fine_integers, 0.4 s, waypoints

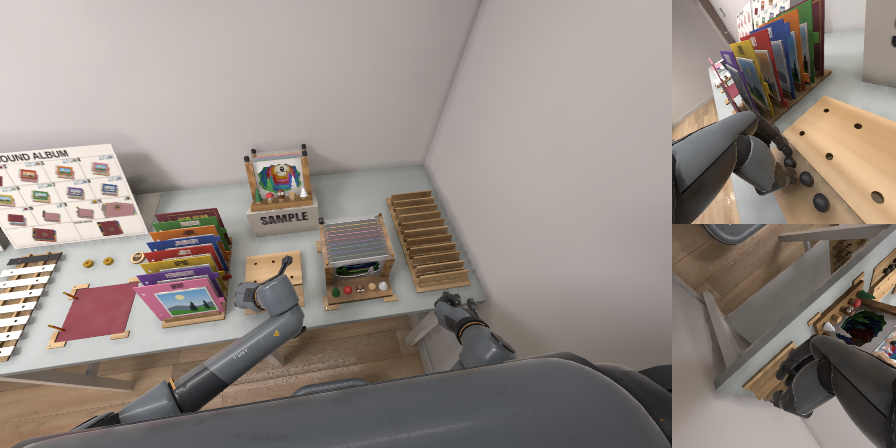R 300 -360 107, 56 -72 -40, 41 66 -63, 15, tips 16 31 123, 25 63 124, 6 62 124, -13 40 66. L 420 169 21, 16 -8 -98, -26 -97 4, 7, tips 17 -30 123, 25 -62 125, 6 -44 75, -13 -40 66. Base. Head -8 55. Camera 122 -10 776, 57 -8 -82, -14 -99 0
30049,-36011,10673,1733,21452,-10378,1484,1645,3111,12341,2493,6260,12422,560,6230,12429,-1310,4010,6648,42020,16916,2141,30472,-3959,2593,663,1674,-2976,12342,2486,-6212,12502,560,-4365,7481,-1314,-4050,6631,0,0,0,-1384,9599

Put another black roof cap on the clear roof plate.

30050,-36009,10673,1710,21466,-10391,1485,1651,3144,12311,2508,6273,12434,560,6242,12421,-1331,4021,6599,42004,16803,2646,30467,-3959,2593,154,1674,-3368,12342,2388,-5726,12501,560,-4366,7492,-1327,-3975,6600,1,-2,-2,-1375,9593
